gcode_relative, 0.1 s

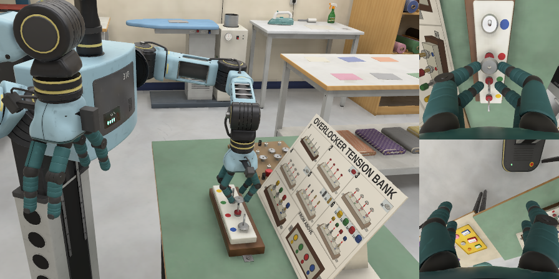R 260 -398 348, 0 0 -100, 0 100 0, 112, tips 19 -66 131, 19 66 131, -19 66 131, -19 -66 131. L 439 28 98, 0 0 -100, -89 -45 0, 24, tips 19 20 131, 19 -20 131, -19 -16 130, -19 17 130. Base. Camera 578 -807 660, -23 87 -44, 96 28 5

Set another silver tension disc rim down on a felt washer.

T2 G91 G1 X0.2 Y0.2 Z-2.2 A0.0 B0.0 C0.0 S8.9
